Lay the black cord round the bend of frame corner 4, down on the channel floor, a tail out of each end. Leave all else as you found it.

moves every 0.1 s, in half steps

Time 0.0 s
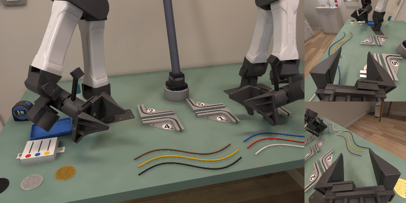C528 R476585383586538465459509409075 L561586412406517472475518595075

hold
R508502499499498504500
R522504498498492511497
R542506497496484521500
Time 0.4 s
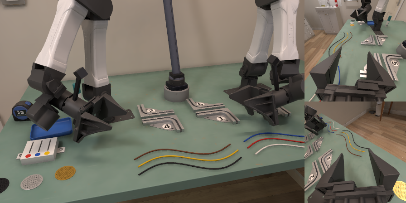C528 R479585383585542467461506408072 L561586412406517472475518595075

R558510496495480527493
R568510492493478532500
R570512492496476533492
R572512492496476533500
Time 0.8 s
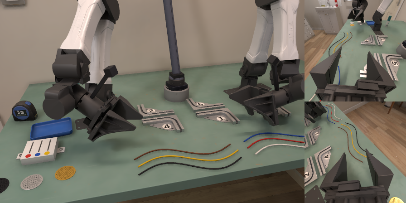C528 R492588382578559479477497403057 L561586412406517472475518595075

R571510488494478534493
R570504484490478534500
R570502482490476534492
R570504484492476534500
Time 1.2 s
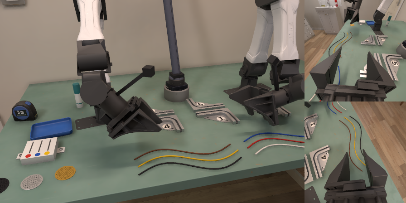C528 R505590380565575489495489401042 L561586412406517472475518595075

R570508484492476536493
R573508485490476534500
R571508486492476534492
R571512488494476536500
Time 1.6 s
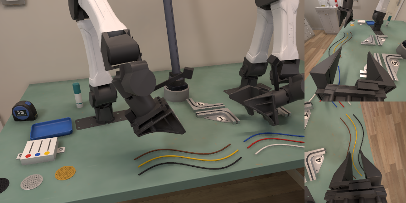C528 R519592377547588494516485402027 L561586412406517472475518595075

R569514490494478536496
R568516492494476536500
R567516490494476536500
R567516488494476536500
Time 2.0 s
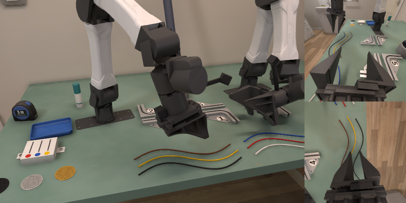C528 R532594375527596496534487407023 L561586412406517472475518595075

R567518490494476536500
R567522490494474538500
R565528491494474538500
R559534492496474535500
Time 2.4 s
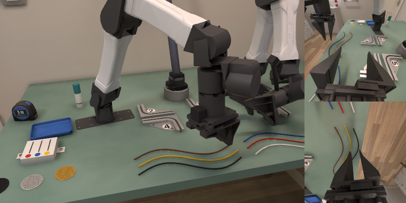C528 R545598372504600494551493414023 L561586412406517472475518595075

R552538495496476533500
R538534497496482525500
R522524500499488516500
R509514503
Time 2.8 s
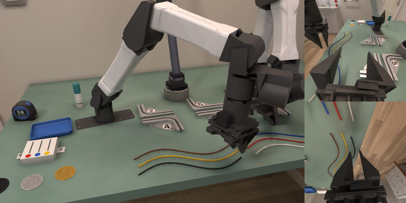C528 R551602371490599492560499420023 L561586412406517472475518595075

R504510501501496504500
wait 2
R502508502
R499518504
R495530507
